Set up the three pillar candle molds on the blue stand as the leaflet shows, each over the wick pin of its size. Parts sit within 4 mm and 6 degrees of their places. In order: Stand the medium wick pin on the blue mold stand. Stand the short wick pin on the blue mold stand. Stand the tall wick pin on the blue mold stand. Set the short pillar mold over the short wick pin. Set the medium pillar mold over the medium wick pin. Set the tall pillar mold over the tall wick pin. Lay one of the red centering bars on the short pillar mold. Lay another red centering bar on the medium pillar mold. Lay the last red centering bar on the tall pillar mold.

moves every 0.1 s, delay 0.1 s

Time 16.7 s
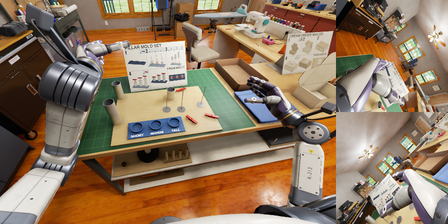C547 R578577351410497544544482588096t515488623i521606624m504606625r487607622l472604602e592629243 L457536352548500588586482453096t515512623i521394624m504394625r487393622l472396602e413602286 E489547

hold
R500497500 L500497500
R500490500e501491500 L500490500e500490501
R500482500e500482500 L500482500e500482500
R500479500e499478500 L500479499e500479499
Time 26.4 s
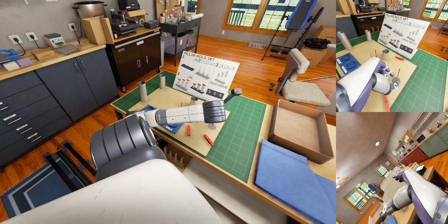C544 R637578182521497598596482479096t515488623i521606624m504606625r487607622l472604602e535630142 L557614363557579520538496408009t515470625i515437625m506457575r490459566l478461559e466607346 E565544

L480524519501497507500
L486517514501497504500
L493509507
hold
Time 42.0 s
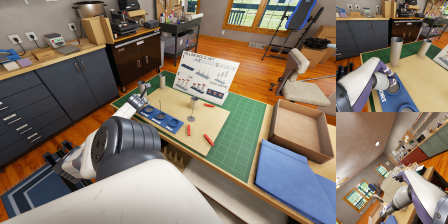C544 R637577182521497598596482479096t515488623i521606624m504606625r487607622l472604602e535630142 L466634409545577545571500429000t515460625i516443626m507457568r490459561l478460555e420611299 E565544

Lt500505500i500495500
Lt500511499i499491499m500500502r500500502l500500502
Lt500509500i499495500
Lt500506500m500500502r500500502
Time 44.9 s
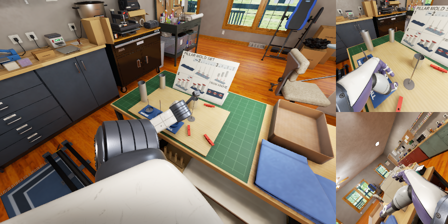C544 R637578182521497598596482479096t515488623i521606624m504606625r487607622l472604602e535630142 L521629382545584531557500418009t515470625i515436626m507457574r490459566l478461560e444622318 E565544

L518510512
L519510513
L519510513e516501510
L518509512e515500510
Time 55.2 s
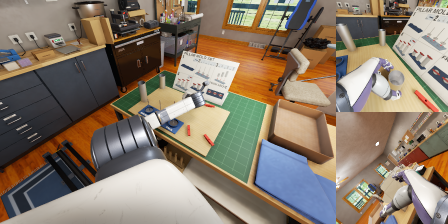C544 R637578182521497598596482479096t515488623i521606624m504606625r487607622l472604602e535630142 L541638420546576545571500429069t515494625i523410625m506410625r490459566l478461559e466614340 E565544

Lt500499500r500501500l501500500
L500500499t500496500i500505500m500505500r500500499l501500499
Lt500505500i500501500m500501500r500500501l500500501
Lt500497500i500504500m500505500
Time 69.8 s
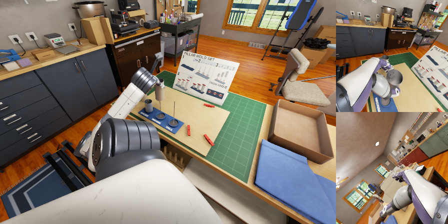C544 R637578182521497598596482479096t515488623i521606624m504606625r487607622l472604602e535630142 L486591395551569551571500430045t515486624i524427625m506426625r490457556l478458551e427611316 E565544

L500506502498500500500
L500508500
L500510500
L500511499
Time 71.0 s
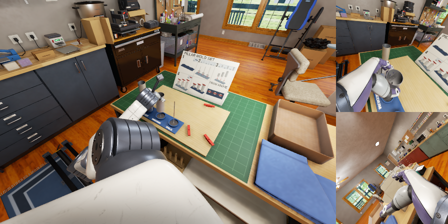C544 R637577182521497598596482479096t515488623i521606624m504606625r487607622l472604602e535630142 L486617396551570550571499429045t515486624i524427625m506426625r490457556l478458551e427618298 E565544

L500522500e501503489
L500515500
L499512500
L499510500
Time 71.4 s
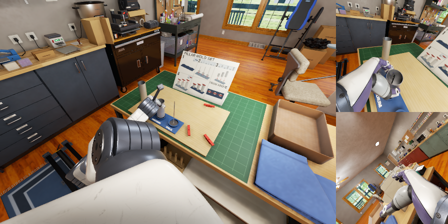C544 R637578182521497598596482479096t515488623i521606624m504606625r487607622l472604602e535630142 L486626396551570550571499429045t515486624i524427625m506426625r490457556l478458551e427619295 E565544

hold
L500501499
hold
hold
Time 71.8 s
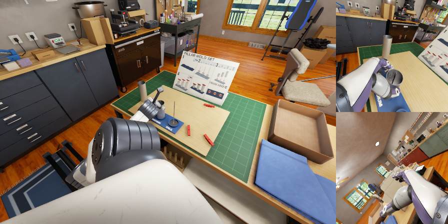C544 R637578182521497598596482479096t515488623i521606624m504606625r487607622l472604602e535630142 L486628396551570550571499429046t515487625i524426625m506425625r490457556l478458551e428620294 E565544

Lt500489499i499505499m500506498
Lt500496500i500502500m500502500
Lt500501500i500499500m500499500
L500501501t500503500i500497500m500497500
Lt500505500i500495500m500495500
Lt500511500i500486500m500487500r500502504l500500503
Lt500507500i500488500m500489500r500501504l500501503
Lt500502500m500493500r500502507l501502506
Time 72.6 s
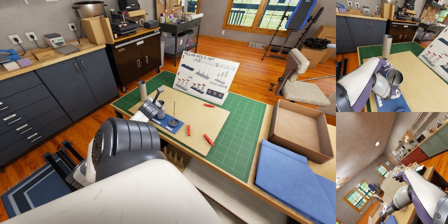C544 R637578182521497598596482479096t515488623i521606624m504606625r487607622l472604602e535630142 L486628396551570550571499429064t515495625i524416626m506416626r490458558l478459553e428620293 E565544

L500499499i500498500r500500504
L496493496r500500503l500500503
L491485492r500500502l500500502
L486478491500499501500r500500502e488490498
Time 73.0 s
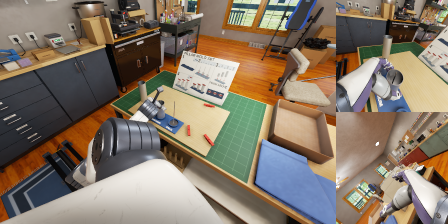C544 R637578182521497598596482479096t515488623i521606624m504606625r487607622l472604602e535630142 L485626395551570550571499429068t515495625i524412626m506412626r490459563l478460557e426619292 E565544

L483472495500498501500e487488503
L480468508499495501500r500500501l501500501e491489517
L476466522498492501500r500501501e496489531
L473475533498490502500e500489536
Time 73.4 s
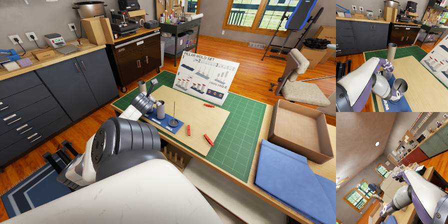C544 R637578182521497598596482479096t515488623i521606624m504606625r487607622l472604602e535630143 L477613396547571552575499433068t515495625i524412626m506412626r490459565l479460559e423614300 E565544

L471485540498489502500e502489535
L469494542497489502500e504489532
L468499542497489502500e505489529
L468502542498489502500e506490526
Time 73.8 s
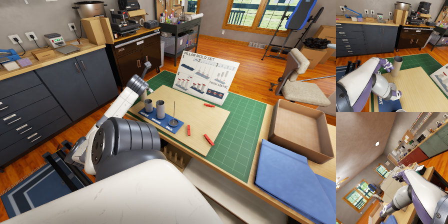C544 R637577182521497598596482479096t515488623i521606624m504606625r487607622l472604602e535630142 L463608413537575556584498446068t515495625i524412626m506412626r490460566l479460559e424609313 E565544

L471504540499491502500e506490524
L477504532499493502500e504491518
L483502522500496502500e503494513
L490501512500498501500e501497506
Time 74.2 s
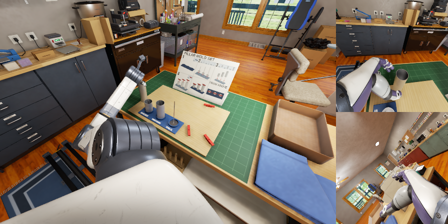C544 R637578182521497598596482479096t515488623i521606624m504606625r487607622l472604602e535630142 L452609427529577557590499456068t515495625i524412626m506412626r490460566l479460559e425606321 E565544

hold
hold
hold
L503508505
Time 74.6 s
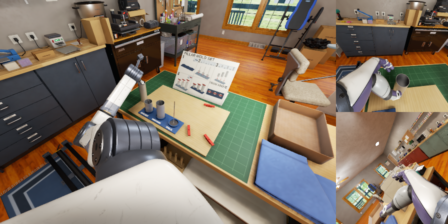C544 R637578182521497598596482479096t515488623i521606624m504606625r487607622l472604602e535630142 L450609431528577558590500457068t515495625i524412626m506412626r490460566l479460559e426605323 E565544

L505515511
L507519515
L508519515501500500500
L506517513
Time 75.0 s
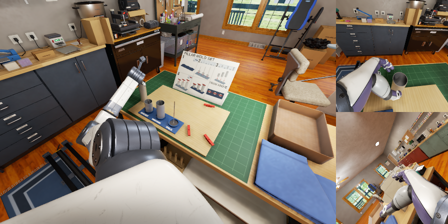C544 R637578182521497598596482479096t515488623i521606624m504606625r487607622l472604602e535630142 L452615435528577558590500457068t515495625i524412626m506412626r490460566l479460559e428606324 E565544

L504513509e504499506
L502507505
hold
hold
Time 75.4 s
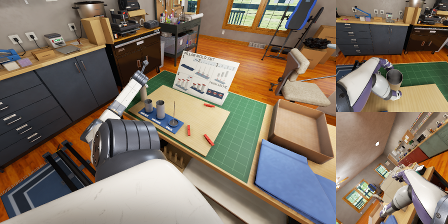C544 R637578182521497598596482479096t515488623i521606624m504606625r487607622l472604602e535630142 L454620439527576558591500457068t515495625i524412626m506412626r490460566l479460559e430606327 E565544

Lt500496500i500504500m500505500
hold
Lt500496500i500504500m500505500
Lt500496500i500504500m500505500
Lt500496500i500504500m500505500
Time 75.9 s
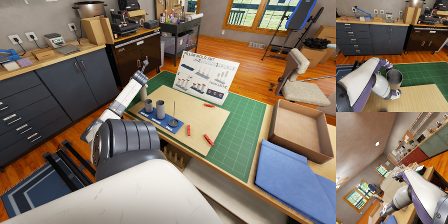C544 R637578182521497598596482479096t515488623i521606624m504606625r487607622l472604602e535630142 L453620439527576558591500457059t515491625i524416626m506417626r490460566l479460559e430606327 E565544

Lt500496500i500505500m500505500
Lt500496500i500505500m500506500
Lt500496500i500505500m500506500
Lt499496500i500505500m500501500
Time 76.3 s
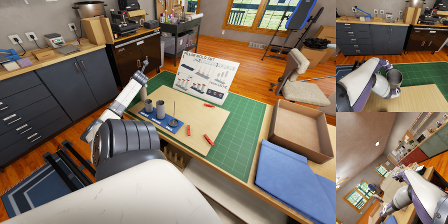C544 R637578182521497598596482479096t515488623i521606624m504606625r487607622l472604602e535630142 L453620439527576558591500457049t515487625i524422626m506423626r490460566l479460559e430606327 E565544

Lt500501500i500506500
Lt500499500i500501500m500502500
Lt500494499i500502499m500505498
Lt501487498i499504499m500506498r500500497l500500498
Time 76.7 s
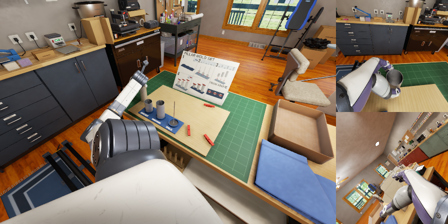C544 R637578182521497598596482479096t515488623i521606624m504606625r487607622l472604602e535630142 L453620439527576558591500457048t515487625i524425626m506424626r490460566l479460559e430606327 E565544

Lt501485498i499506499m500507498
L501498500r500500497l501500497
L501489499i499507499m500508498r500500497
L503478497500501500500l501499498
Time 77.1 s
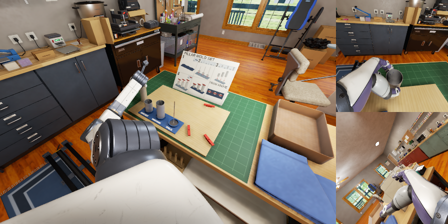C544 R637578182521497598596482479096t515488623i521606624m504606625r487607622l472604602e535630142 L454620439527577558591500458045t515485624i524425625m506425625r490460563l479460557e430605327 E565544

L508467491500504500500r500500497l500500498
L513459485500508500500e492490501
L517457480500511500500r500499497l500500498e490489500
L519458478500513500500e493491501
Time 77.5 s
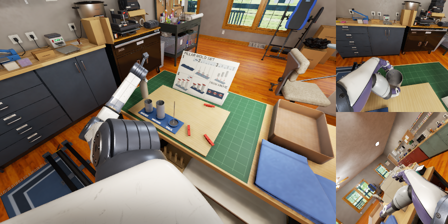C544 R637578182521497598596482479096t515488623i521606624m504606625r487607622l472604602e535630142 L458605434532576556587500450045t515485624i523426625m506425625r490460560l479460554e427602327 E565544

L522460476500514500500t500486498r500499498l500499498e495493501
L525463474500515500500e495494501
L528468470500517500500r500499498l500499498
L529473468500517500500
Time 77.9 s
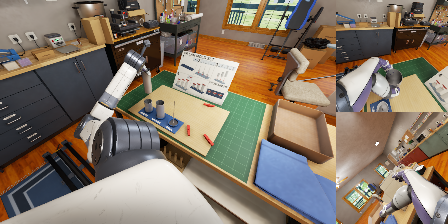C544 R637578182521497598596482479096t515488623i521606624m504606625r487607622l472604602e535630142 L469588423543576548574500433045t515485624i523426625m506425625r490459557l478459552e425599328 E565544

L530477466500518500500
L532482465499518500500t501486498r499498499e499498501
L533484465499517499500e499497502
L533485465500516499500
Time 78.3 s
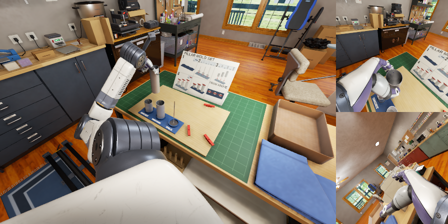C544 R637578182521497598596482479096t515488623i521606624m504606625r487607622l472604602e535630142 L483578407554577534553500415045t515485624i523426625m506425625r490457556l478459551e425599328 E565544

L533485464500515500500
L534485464500514500500
L533487465499512500500e505491513
L531490468499510500500e504490513
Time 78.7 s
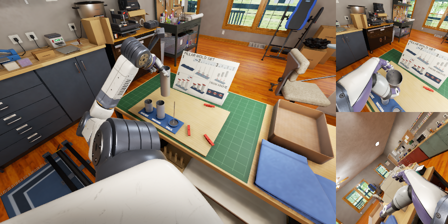C544 R637578182521497598596482479096t515488623i521606624m504606625r487607622l472604602e535630142 L496573393560577524536501407045t515485624i523426625m506425625r490457556l478459551e427598331 E565544

L522497476500507499500e503495506
L514504485500504499500
L506505494
hold
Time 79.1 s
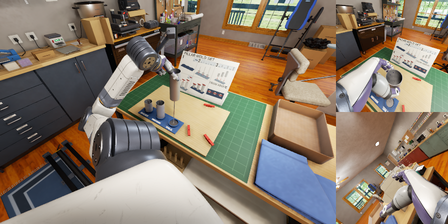C544 R637578182521497598596482479096t515488623i521606624m504606625r487607622l472604602e535630142 L507571381562576517526501403045t515485624i523426625m506425625r490457556l478459551e428596334 E565544

L500500500
hold
hold
L499501501499500501500
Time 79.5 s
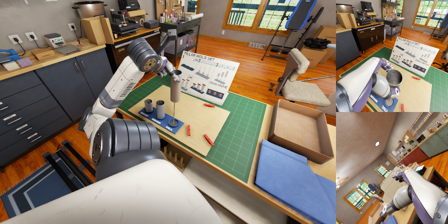C544 R637578182521497598596482479096t515488623i521606624m504606625r487607622l472604602e535630142 L507572381562576517526500403045t515485624i523426625m506425625r490457556l478459551e428596334 E565544

L499502501498500501500
L499505501498500501500
L500508500
L500510500
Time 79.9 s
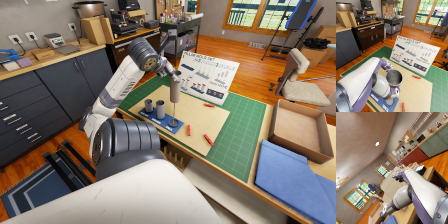C544 R637578182521497598596482479096t515488623i521606624m504606625r487607622l472604602e535630142 L507574382561578515526498403045t515485624i523426625m506425625r490457556l478459551e428596333 E565544

L500511500
L500518500
L500525499
L499530499e492514476
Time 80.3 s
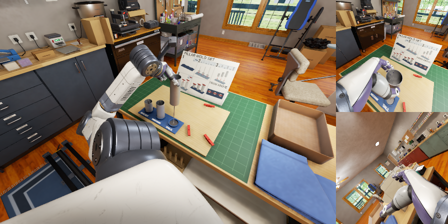C544 R637578182521497598596482479096t515488623i521606624m504606625r487607622l472604602e535630142 L507579382561578515526498403045t515485624i523426625m506425625r490457556l478459551e427599330 E565544

L499532500e491513474
L500534500t502486498i500506499e493514474
L500535500e495514474
L500535500e496513475
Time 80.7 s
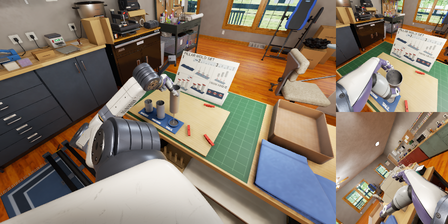C544 R637578182521497598596482479096t515488623i521606624m504606625r487607622l472604602e535630142 L507595382561578515526499403045t515485624i524426625m506425625r490457556l478459551e423607316 E565544

L500533499e497511476
L500533499e498510477
L499530500e499509480
L499523500e500507485
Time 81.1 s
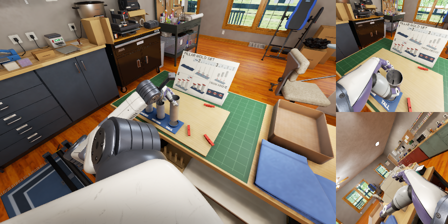C544 R637578182521497598596482479096t515488623i521606624m504606625r487607622l472604602e535630142 L507610381561578515526499403045t516485624i524426625m507425625r490457556l478459551e422611306 E565544

L500516500e500504490
L500512500e500503493
L500510500e500503494
L500505499e500501497
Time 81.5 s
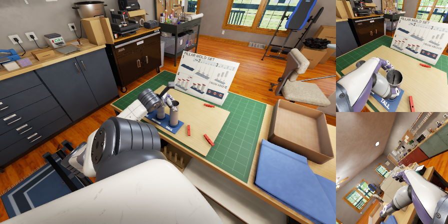C544 R637578182521497598596482479096t515488623i521606624m504606625r487607622l472604602e535630142 L506617382561578515526499403045t516485624i524426625m507425625r490457556l478459551e423613303 E565544

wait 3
Lt500493499i499503499m500504499
Lt499500500i499500500m500501500
Lt500502500i500498500m500498500
Lt500504500i500496500m500496500
Lt500509500i500487500m500488500r500501502l500501501
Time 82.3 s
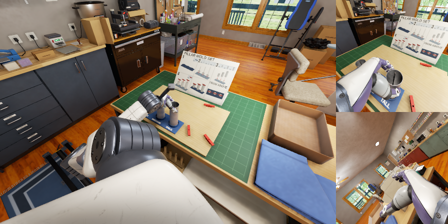C544 R637578182521497598596482479096t515488623i521606624m504606625r487607622l472604602e535630142 L507618381561578515526499403049t516488624i524424625m507424625r490457556l478459551e422613302 E565544

Lm500488500r501504504l501503503
Lt500504500i500492500m500492500r500501505l501502505
Lr500501503l501501503
L497496500r500499505l500500502
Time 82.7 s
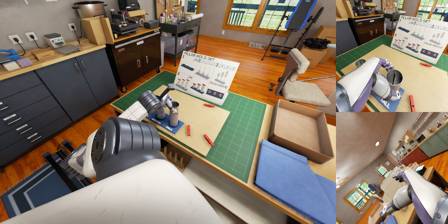C544 R637578182521497598596482479096t515488623i521606624m504606625r487607622l472604602e535630142 L507618381561578515526498403068t515495624i524412625m507412625r490459560l479461555e422613302 E565544

L492487499l500499503
L487477497
L483468495r500500502l500500503
L483467495
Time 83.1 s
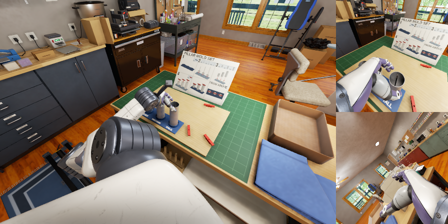C544 R637578182521497598596482479096t515488623i521606624m504606625r487607622l472604602e535630142 L503612381561578515526499403068t516495624i524412625m507412625r490459564l478460558e420611302 E565544

L487470497r500501501e492488508
L494478499r500501501l501500501e495491509
L498491500e498496504
hold
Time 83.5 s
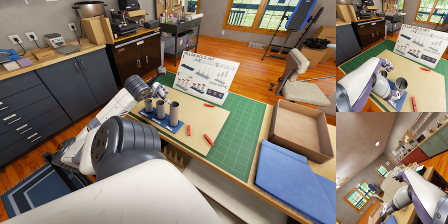C544 R637578182521497598596482479096t515488623i521606624m504606625r487607622l472604602e535630142 L498599379561578515526499403068t516495624i524412625m507412625r490460566l479461560e417606305 E565544

hold
L500500500
Li499499500m499501500
Lt500504501i498494501m499513496
Lt500510500i495488500m498533481
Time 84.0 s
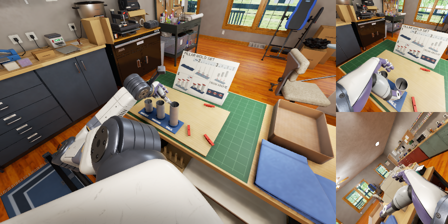C544 R637578182521497598596482479096t515488623i521606624m504606625r487607622l472604602e535630142 L498599379561578515526498403068t515496625i523410626m506415624r490460566l479461560e417606305 E565544

Lt500515499i494488499m499539463
Lt500513498i494489498m501529460
Lm501512473
hold
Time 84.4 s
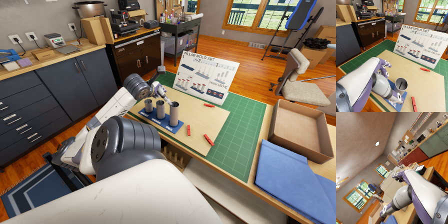C544 R637578182521497598596482479096t515488623i521606624m504606625r487607622l472604602e535630142 L498599379561578515526499403071t515511623i516395624m506456582r490460566l479461560e417606305 E565544

Lm500501494
Lm500500495
hold
L504499503t499492501i499504501
